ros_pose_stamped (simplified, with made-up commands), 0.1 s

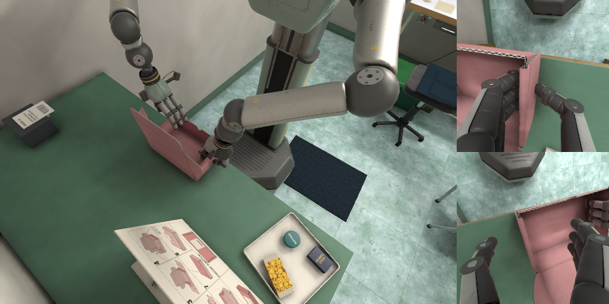R 504 -144 883, -6 30 -95, 12 95 29, 120, tips 0 -70 145, 23 68 147, 0 68 147, -23 68 147. L 511 72 816, 1 -24 -97, -3 97 -24, 4, tips 0 10 142, 23 -11 145, 0 -11 145, -23 -11 145. Base. Camera 867 364 1577, -46 -30 -84, -63 78 7
right_pose: {position: {x: 0.5036, y: -0.1443, z: 0.8833}, orientation: {x: -0.056, y: -0.987, z: -0.147, w: 0.037}}
right_gripper: {position: 0.1204}
right_thumb: {thumb_x: 0.0000, thumb_y: -0.0700, thumb_z: 0.1448}
right_index: {index_x: 0.0230, index_y: 0.0678, index_z: 0.1469}
right_middle: {middle_x: 0.0000, middle_y: 0.0680, middle_z: 0.1469}
right_ring: {ring_x: -0.0230, ring_y: 0.0680, ring_z: 0.1467}
left_pose: {position: {x: 0.5108, y: 0.0720, z: 0.8162}, orientation: {x: -0.014, y: 0.992, z: -0.123, w: 0.002}}
left_gripper: {position: 0.0036}
left_thumb: {thumb_x: 0.0000, thumb_y: 0.0101, thumb_z: 0.1419}
left_index: {index_x: 0.0230, index_y: -0.0111, index_z: 0.1451}
left_middle: {middle_x: 0.0000, middle_y: -0.0111, middle_z: 0.1450}
left_ring: {ring_x: -0.0230, ring_y: -0.0112, ring_z: 0.1448}
base: {forward: 0.0000, left: 0.0000, turn_left: 0.000}

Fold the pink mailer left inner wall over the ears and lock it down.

right_pose: {position: {x: 0.5083, y: -0.1184, z: 0.8941}, orientation: {x: -0.163, y: -0.958, z: -0.205, w: 0.113}}
right_gripper: {position: 0.1196}
right_thumb: {thumb_x: 0.0000, thumb_y: -0.0699, thumb_z: 0.1449}
right_index: {index_x: 0.0230, index_y: 0.0677, index_z: 0.1470}
right_middle: {middle_x: 0.0000, middle_y: 0.0679, middle_z: 0.1469}
right_ring: {ring_x: -0.0230, ring_y: 0.0684, ring_z: 0.1467}
left_pose: {position: {x: 0.5260, y: 0.0797, z: 0.8159}, orientation: {x: -0.009, y: 0.992, z: -0.125, w: 0.004}}
left_gripper: {position: 0.0000}
left_thumb: {thumb_x: 0.0000, thumb_y: -0.0033, thumb_z: 0.1363}
left_index: {index_x: 0.0230, index_y: -0.0010, index_z: 0.1407}
left_middle: {middle_x: 0.0000, middle_y: 0.0004, middle_z: 0.1400}
left_ring: {ring_x: -0.0230, ring_y: 0.0012, ring_z: 0.1389}
base: {forward: -0.0001, left: 0.0001, turn_left: 0.000}
